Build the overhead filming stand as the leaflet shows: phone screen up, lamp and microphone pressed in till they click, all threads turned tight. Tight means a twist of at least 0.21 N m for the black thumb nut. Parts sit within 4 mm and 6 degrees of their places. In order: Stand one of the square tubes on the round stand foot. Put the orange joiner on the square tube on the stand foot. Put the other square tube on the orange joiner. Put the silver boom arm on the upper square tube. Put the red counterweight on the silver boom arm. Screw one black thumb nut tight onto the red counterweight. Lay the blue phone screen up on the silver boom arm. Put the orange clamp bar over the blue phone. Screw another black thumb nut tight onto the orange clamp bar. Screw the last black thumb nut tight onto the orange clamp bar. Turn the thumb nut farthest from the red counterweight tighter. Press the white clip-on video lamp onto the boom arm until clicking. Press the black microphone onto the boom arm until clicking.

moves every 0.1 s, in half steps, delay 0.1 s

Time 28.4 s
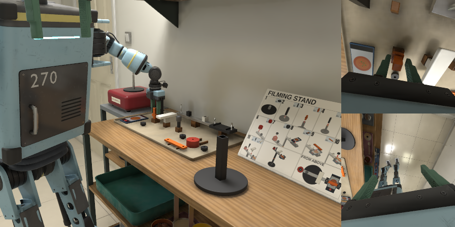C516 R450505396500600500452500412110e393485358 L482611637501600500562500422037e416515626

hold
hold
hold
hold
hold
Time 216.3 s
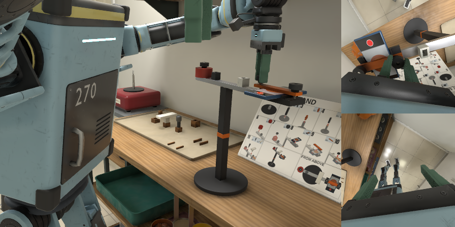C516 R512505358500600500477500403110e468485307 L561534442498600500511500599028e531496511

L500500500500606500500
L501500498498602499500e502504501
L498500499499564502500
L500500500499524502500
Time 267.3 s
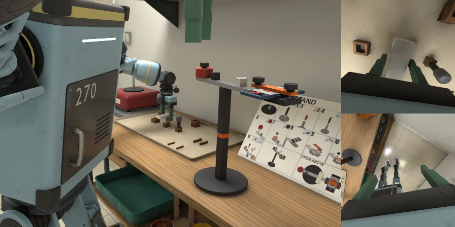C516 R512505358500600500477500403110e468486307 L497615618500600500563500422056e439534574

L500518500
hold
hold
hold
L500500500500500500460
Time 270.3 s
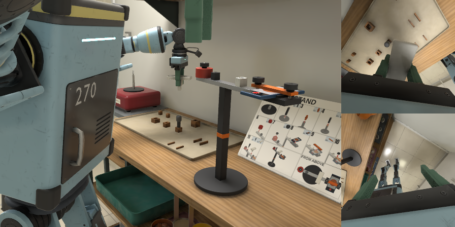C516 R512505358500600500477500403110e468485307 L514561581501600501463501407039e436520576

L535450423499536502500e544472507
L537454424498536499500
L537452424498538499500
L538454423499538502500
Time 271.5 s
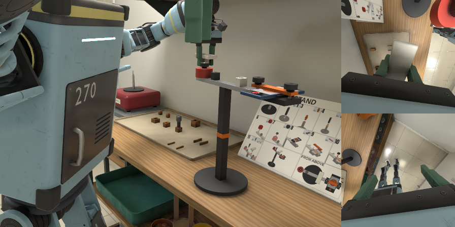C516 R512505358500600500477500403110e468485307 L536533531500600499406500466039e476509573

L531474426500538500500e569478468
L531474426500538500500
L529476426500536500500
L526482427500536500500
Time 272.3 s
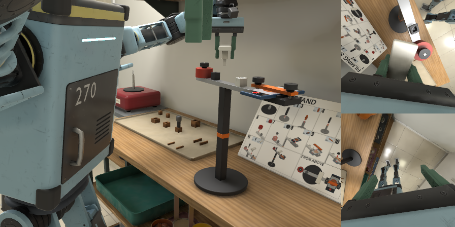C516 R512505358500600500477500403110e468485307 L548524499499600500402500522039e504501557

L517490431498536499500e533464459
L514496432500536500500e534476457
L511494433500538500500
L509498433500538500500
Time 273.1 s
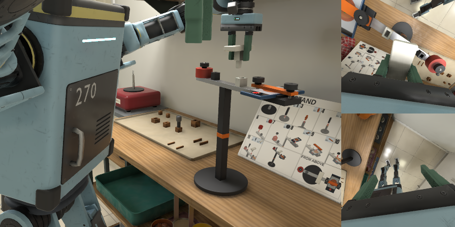C516 R512504358500600500477500403110e468486307 L552523470499600500430499571039e518489538

L496514435500536500500
L494514439500534500500
L493510452498526499500
L495504476498514499500
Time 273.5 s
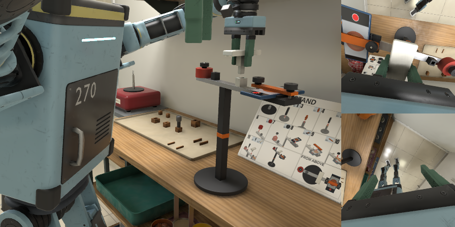C516 R512505358500600500477500403110e468485307 L551526457499600500451499587039e523489528

hold
hold
hold
L503502502
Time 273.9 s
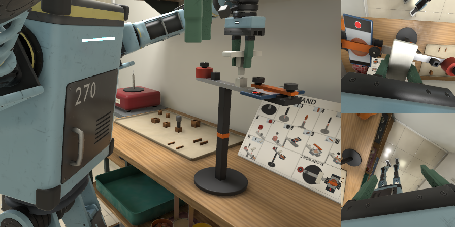C516 R512504359500600500477500403110e468485307 L551526455500600500454500589039e524489526

L506502506
L504504505499498502500
L502506504
hold
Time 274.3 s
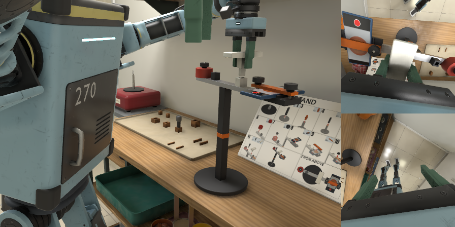C516 R512505358500600500477500403110e468485307 L551527456499600499453500588039e524490526

hold
hold
L500500500500502500500
L498502499
L499506497500502500500
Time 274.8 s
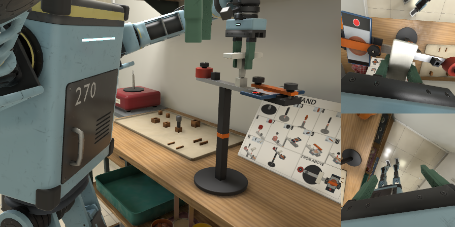C516 R512505358500600500477500403110e468485307 L552527456499600499454500589039e524490527

L501508498
L500510500
L499512502
L500500500
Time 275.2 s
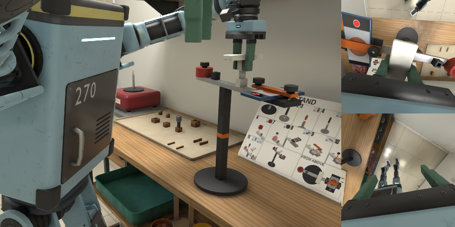C516 R512505358500600500477501403110e468485307 L552528455500600499454501589039e524491527

L499498502
hold
hold
hold
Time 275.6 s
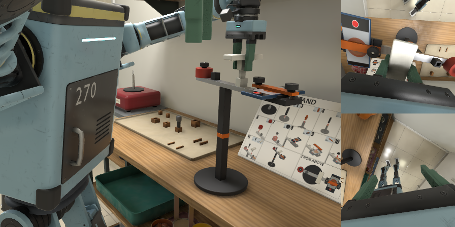C516 R512505358500600500477500403110e468485307 L552528456499600499454500589039e524491527

hold
L500502500
L500506500
L499508502
L499510502
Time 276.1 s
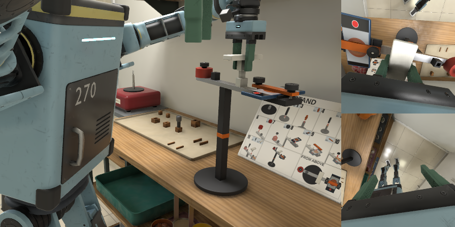C516 R512505358500600500477500403110e468485307 L551529456499600499454500589039e524491527

L500512500
L501512498
L500510500
L500510500
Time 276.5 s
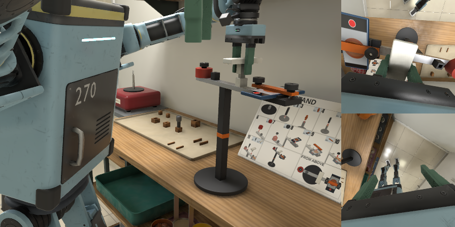C516 R512505358500600500477500403110e468485307 L551531456499600499454500589039e525492527

L500512500501500498500
L500512500
L500510500
L500506500
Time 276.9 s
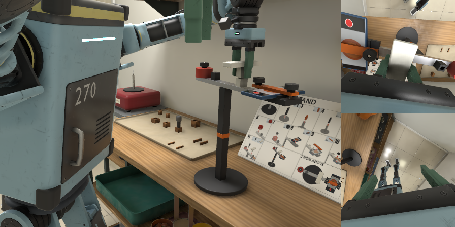C516 R512505358500600500477500403110e468485307 L551533456500600500454500589039e525493527

hold
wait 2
L499506502
L499510502
L500514500
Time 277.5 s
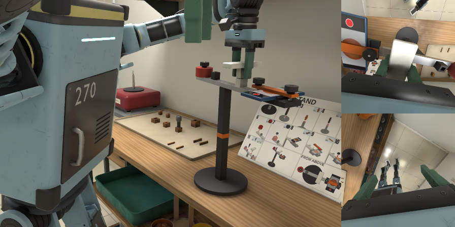C516 R512505358500600500477501403110e468485307 L551534456500600500454500589039e525493527

L500518500
L499522502
L498524503
L500528504
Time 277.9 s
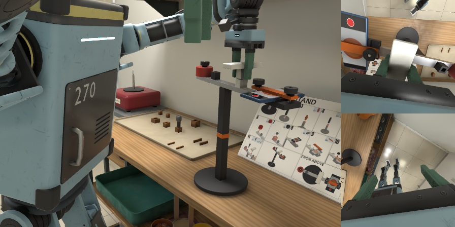C516 R512505358500600501477501403110e468485307 L551534455500600500454500589039e525494527

L500530504
L499534506
L499538506
R503500502 L502500504
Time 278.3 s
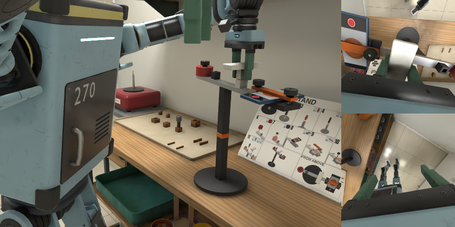C516 R512505358500600501477501403110e468485307 L551534455500600500454501589039e525494527

L500498507
hold
hold
hold
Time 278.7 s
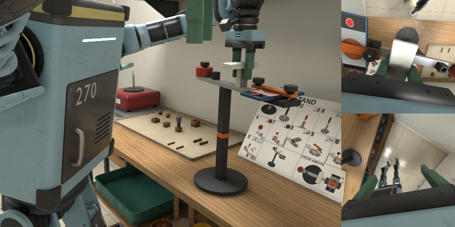C516 R513505358500600500477500403110e468486307 L552534456499600499454500589039e525494527

hold
hold
L502500504502492501500
L506498506500488500500
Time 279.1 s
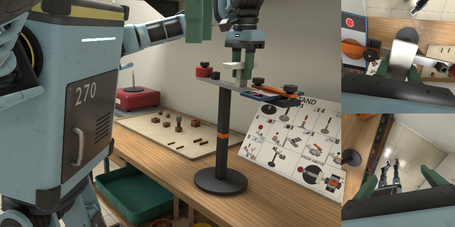C516 R512505358500600500477500403110e468485307 L551534456499600500454500589039e525494527

L504498505500490500500
hold
hold
L500500500502500501517
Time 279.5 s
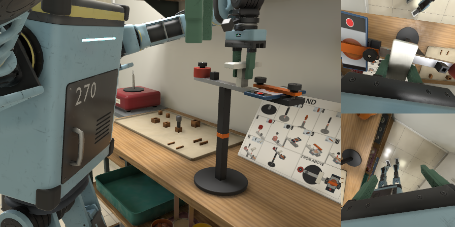C516 R512505358500600500477500403110e468485307 L552534456500600499449501586039e525494528

hold
L500500500
hold
L500496500
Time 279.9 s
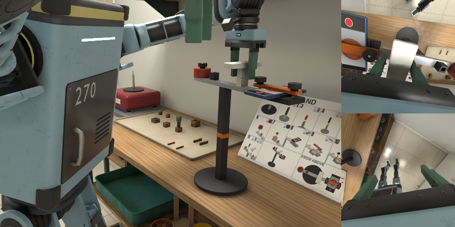C516 R512505358500600500477500403110e468485307 L552534456500600500449500586056e525494528

L500478500
L500456500
L500446500
L499446502e493468492
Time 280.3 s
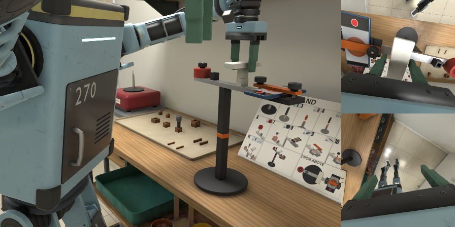C516 R512505358500600500477500403110e468485307 L552527456500600500449500586056e525492527

L500446512502490501500e484454500
L501450526500478500500e480456511
L502466557500470500500e474478538
L501486586500468500500e461490563
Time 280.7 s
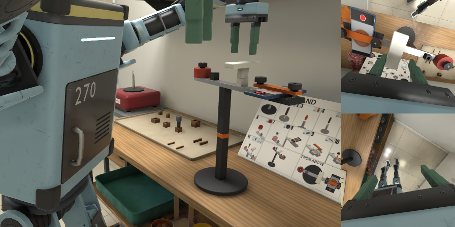C516 R512505358500600501477501403110e468485307 L552516460499600500440500580056e522484527

L498504603500468500500e450498578
L496520606500470500497
L494532605502474501500
L494538603502476501495
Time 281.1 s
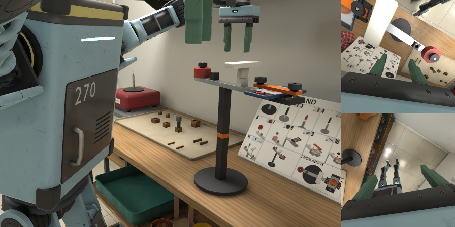C516 R512505358500600500477501403110e468485307 L552518482500600500423500564053e512484542

R500500500 L492546602502476501500
L489550600500476500500
L486554596500478500500
L485558593502478501496
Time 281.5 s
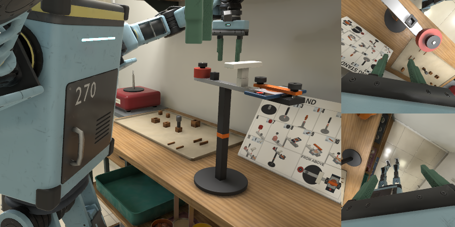C516 R512505358500600501477501403110e468485307 L550528504500600500413500550050e502494557

L483562589502478501500
L480564586501478498500
L479566585501478498500
L476568585502478501500
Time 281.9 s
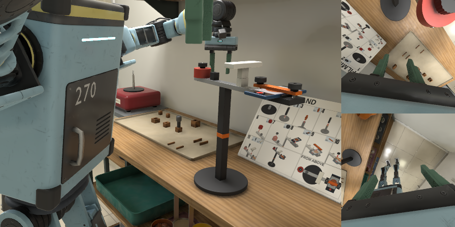C516 R513505358500600501477501403110e468485307 L547541523500600500406500535046e488504568

L473570583502478501500
L470570580500476500500
L468570579500476500500
Re500500500 L466570579500476500500e434534515
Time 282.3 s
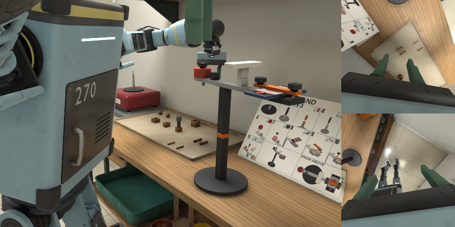C516 R512505358500600501477501403110e468485307 L541556541499600500402499518046e474512574

L464568578503476499500
L462568577501476498500
L458568577500476500500
L457564579500476500500
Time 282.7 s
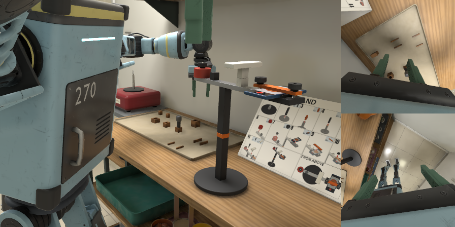C516 R512505358500600501477501403110e468485307 L533571558500600500400500500046e460518577

L456560581502476501500e447520499
L455558582502476501500e451522497
L456554583501476498500
L454550587501476498500
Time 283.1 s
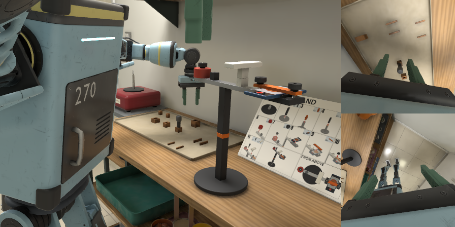C516 R512505358500600501477501403110e468485307 L524585576499600501402499482046e448522577

L456544583500476500500
L459540578500478500500
L467532569502482501500e488510497
L475524555502486501500
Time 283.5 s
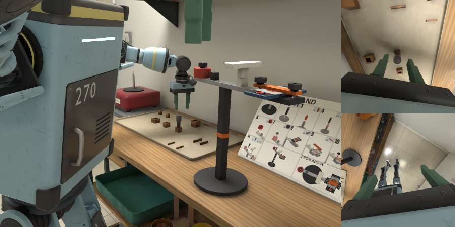C516 R512505358500600500477501403110e468486307 L515594594500600500406500465046e441524576

L486512531
hold
hold
hold
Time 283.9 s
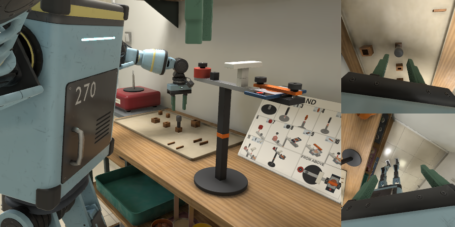C516 R512505358500600500477500403110e468485307 L513596599499600501408500461046e440525576

L501512498
L502522497499498497500
L502526497
L502526497
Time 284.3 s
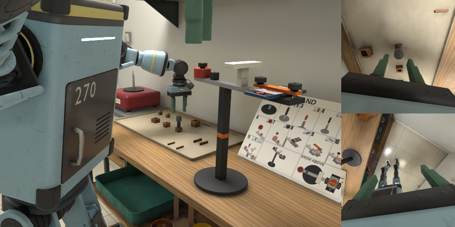C516 R512505358500600500477500403110e468485307 L513599599500600501408501460046e441525576

L502530497
L501536498
L500538500e510512499
L500536500e510514499
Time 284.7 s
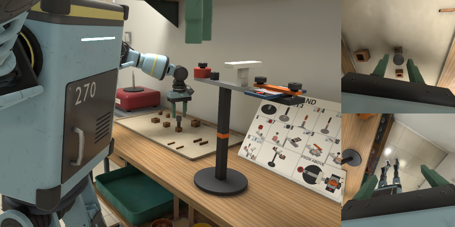C516 R512505358500600500477500403110e468485307 L513606598500600501408500460046e442525576

L500536500e512508500
L503534499
L500538500
L501534498
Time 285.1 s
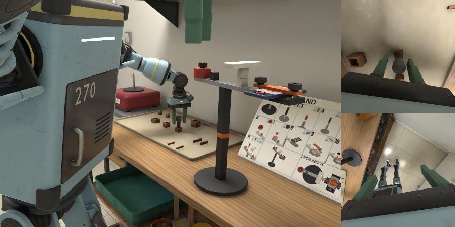C516 R512505358500600500477500403110e468485307 L513614599500600501408500460046e445527576

L500522500
hold
hold
hold
L500500500498500499460
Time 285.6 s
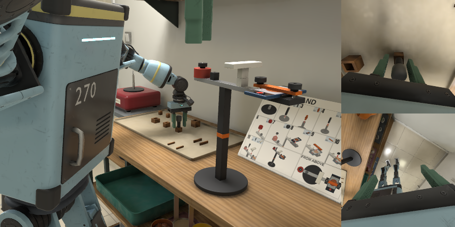C516 R512505358500600500477500403110e468485307 L513618599500600501408501460046e447528576

L500500500498500499460
L500500500500500500460
L500500500500500500468
hold
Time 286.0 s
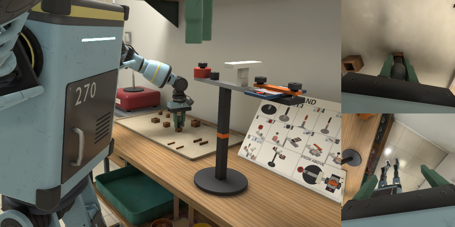C516 R512505358500600500477500403110e468486307 L513618599501600500408501460027e447528576

hold
L500488500
L500466500
L499450497
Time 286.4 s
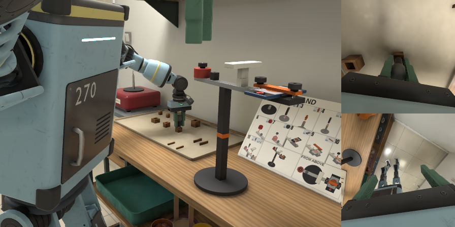C516 R513505358500600500477500403110e468486307 L513616599501600500408501460026e447528576

L499444495
L503440483502502501500e478496499
L511436465e480500498
L518434446502502501500
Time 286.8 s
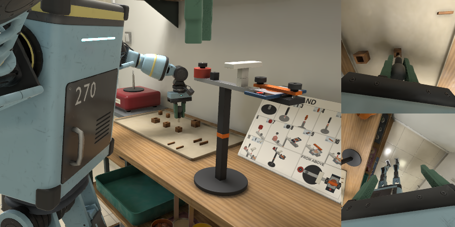C516 R512505358500600500477500403110e468485307 L514603596501600501408501461026e442526576

L522434430499504502500
L524434422499504502500
L528434419
L531436419499502502500e526496503
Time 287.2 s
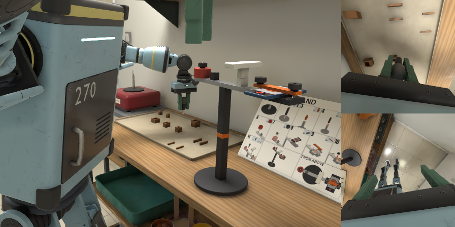C516 R512505358500600500477500403110e468485307 L518589580500600501407501463026e441524576

L531438419e533498503
L533436420500502500500
L533436420
L534434421499504502500
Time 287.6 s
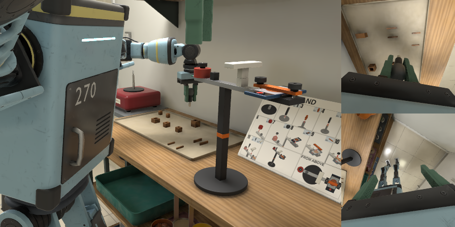C516 R513505358500600500477500403110e468486307 L525575563500600502407500464026e447522577

L533434422
L535432423
L536430426500502500500
L535430428
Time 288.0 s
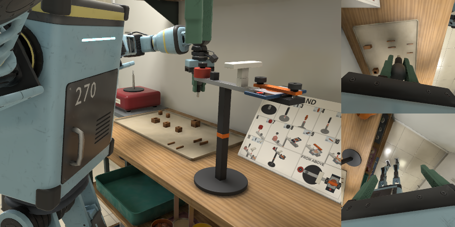C516 R512505358500600500477500403110e468485307 L532560546499600501406500466026e460517577

L533430427500502500500
L533428427500504500500
L533426427
L530428427499502502500
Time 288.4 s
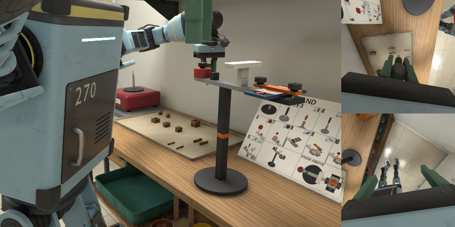C516 R512505358500600500477500403110e468485307 L539545530499600502405500468026e476511573

L527428425499502502500e567452467
L523430423500502500500e564446461
L521430420500502500500
L511440414499504502500
